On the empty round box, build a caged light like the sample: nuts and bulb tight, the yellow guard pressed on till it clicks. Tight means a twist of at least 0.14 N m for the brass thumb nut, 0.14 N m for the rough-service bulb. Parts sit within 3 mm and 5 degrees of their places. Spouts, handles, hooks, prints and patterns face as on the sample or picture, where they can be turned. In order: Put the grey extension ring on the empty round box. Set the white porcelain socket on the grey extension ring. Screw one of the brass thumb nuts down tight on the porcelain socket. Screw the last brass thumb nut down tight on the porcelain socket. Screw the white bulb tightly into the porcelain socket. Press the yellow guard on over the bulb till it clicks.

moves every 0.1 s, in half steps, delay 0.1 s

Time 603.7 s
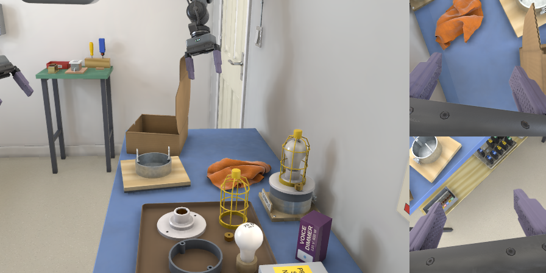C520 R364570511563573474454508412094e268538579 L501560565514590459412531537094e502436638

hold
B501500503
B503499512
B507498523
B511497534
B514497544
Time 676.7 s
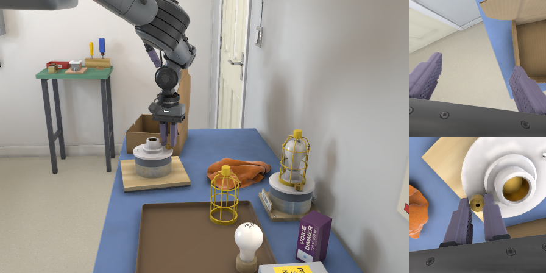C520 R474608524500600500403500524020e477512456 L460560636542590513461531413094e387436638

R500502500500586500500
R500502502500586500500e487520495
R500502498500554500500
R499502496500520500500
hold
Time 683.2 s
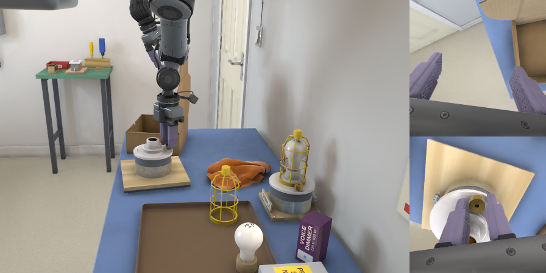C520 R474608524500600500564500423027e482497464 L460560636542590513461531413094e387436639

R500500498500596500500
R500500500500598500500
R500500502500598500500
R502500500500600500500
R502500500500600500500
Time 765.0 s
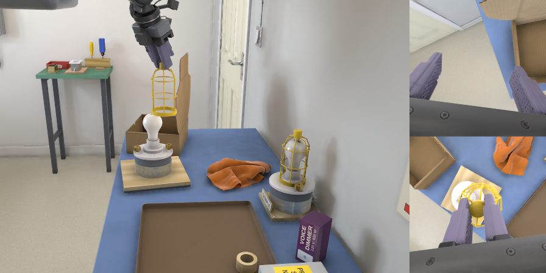C520 R469541515524591534582500443020e491451436 L460560636542590513461531413094e387436639

R463508539500488500500
R486528513500492500500e501518522
R498524502e502512502
Re502506498
hold
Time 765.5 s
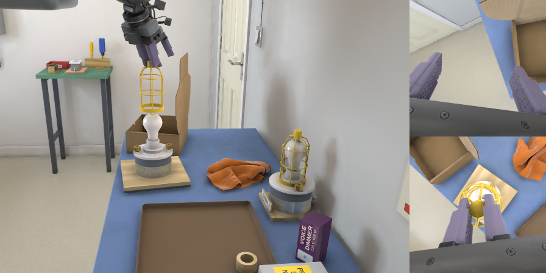C520 R462544522520591536586501449020e491453444 L460560636542590513461531413094e387436639

hold
R500514500502496498500
R500530500502494498500
R500546500500494500500
R500556500500494500500
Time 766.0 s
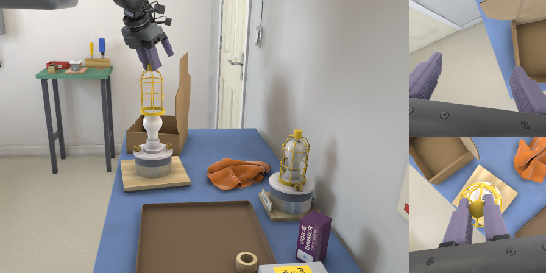C520 R462549522520591537588500452020e492459443 L460560636542590513461531413094e388436639

R500560500
R500560500500498500500
R500560500
R500558500e500540500
R500548498e498530500
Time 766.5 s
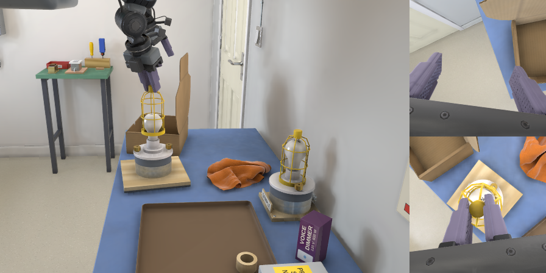C520 R462566522519591537589500454020e492472443 L460560636542590513461531413094e387436639

R500536498
R500528500
R500520500
R500518500
R500518500
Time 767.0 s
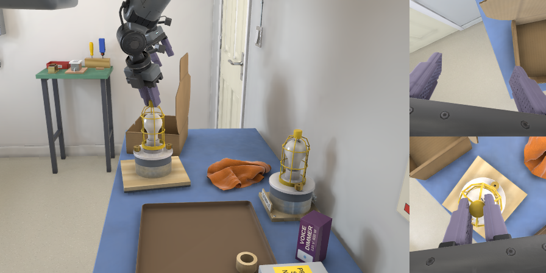C520 R462575522519591537589500454020e492478442 L460560636542590513461531413094e387436639

hold
hold
hold
R500500500
hold
R500504500
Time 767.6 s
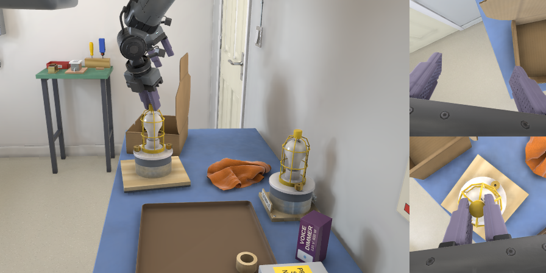C520 R462577522519591537589500454020e491479442 L460560636542590513461531413094e387436639

R500508498
R500510498
R500516498
R500518498
R499524496
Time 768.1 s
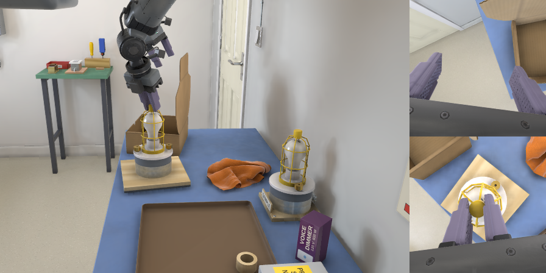C520 R462577522519591538589500454020e491480442 L460560636542590513461531413094e388436639

R499528496
R499534496
hold
hold
R499526496
R499516496
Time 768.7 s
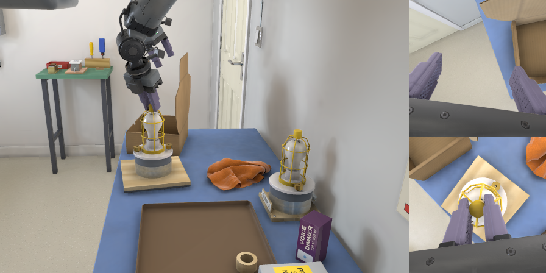C520 R462577522520590539589500454020e491480441 L460560636542590513461531413094e388436639

R500506498
R502498500
hold
R502496500
hold
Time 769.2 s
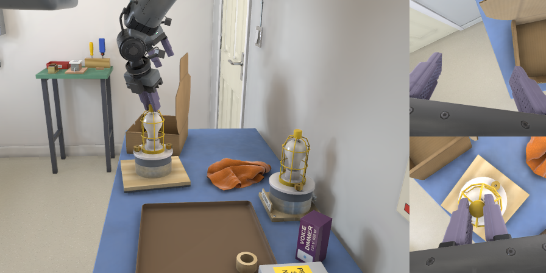C520 R462577522519591538589500454020e491480442 L460560636542590513461531413094e387436638

hold
R500500500500500500500
hold
hold
hold
R500500500500500500535
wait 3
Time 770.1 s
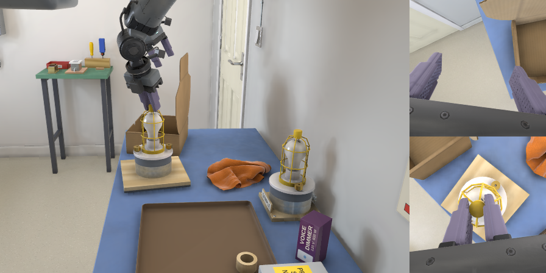C520 R462577522519591538589500454020e491480442 L460560636542590513461531413094e387436639

hold
hold
hold
hold
R500494500
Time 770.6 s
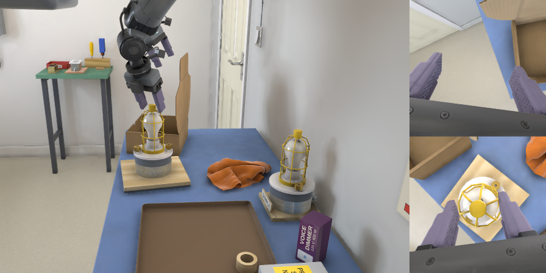C520 R462577522519591538589500454055e491480442 L460560636542590513461531413094e387436639

R500478500
R502460498
R505442493
R510436479500500500539
R523450454
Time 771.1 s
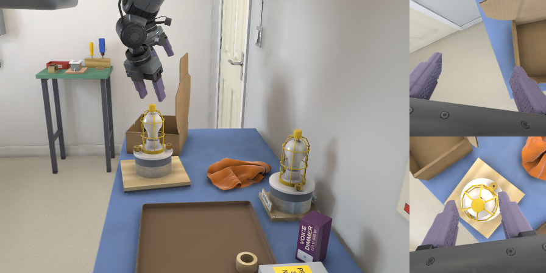C520 R464565520519590538589500454055e492471439 L460560636542590513461531413094e387436639

R533470432
R537484423
R535492423
R534496427e475484401
R531496436
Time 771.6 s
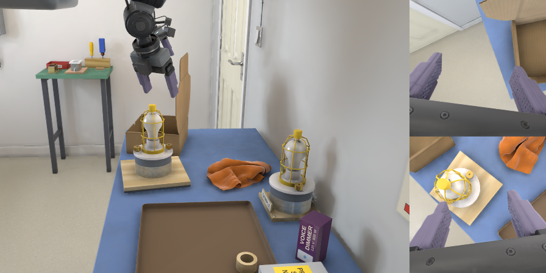C520 R473560500519590538589500454093e488465411 L460560636542590513461531413094e387436638

R523496452
R514498470
R506500489
hold
hold
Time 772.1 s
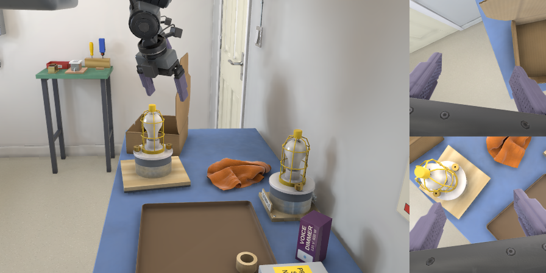C520 R476560493519590538589500454094e484464401 L460560636542590513461531413094e387436638

R500500500
hold
hold
hold
hold
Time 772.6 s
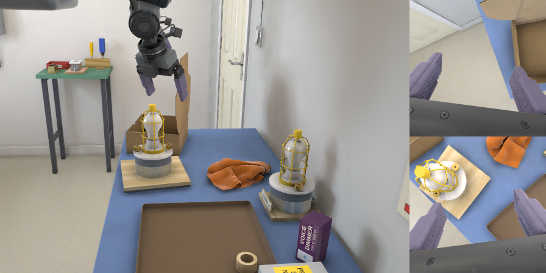C520 R476560493519591538589500454094e484464401 L460560636542590513461531413094e387436638

hold
hold
hold
hold
hold
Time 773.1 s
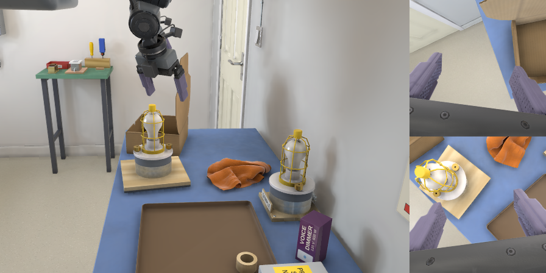C520 R476560493519591538589500454094e484464401 L460560636542590513461531413094e387436638

done
